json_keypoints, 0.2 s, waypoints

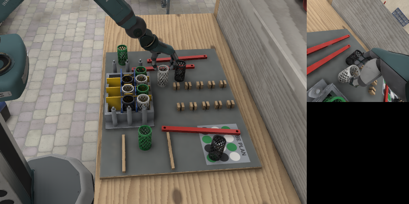R 664 10 108, 0 0 -100, 100 -1 0, 47, tips 15 17 124, 24 78 125, 6 78 126. Base. Camera 372 -868 843, 19 67 -71, 97 -26 2
{"arm": {"points": [664.0, 10.0, 227.9, 630.9, 10.1, 107.9, 697.5, 9.6, 108.0], "thumb": [15.2, 16.5, 124.1], "index": [23.7, 77.9, 125.4], "middle": [6.3, 78.3, 125.7]}, "base": [0.0, 0.0, 0.000]}

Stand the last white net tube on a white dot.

{"arm": {"points": [663.9, 10.0, 223.5, 631.9, 10.0, 103.4, 696.5, 9.6, 103.6], "thumb": [15.2, 19.0, 124.1], "index": [23.7, 76.4, 125.4], "middle": [6.3, 75.5, 125.2]}}
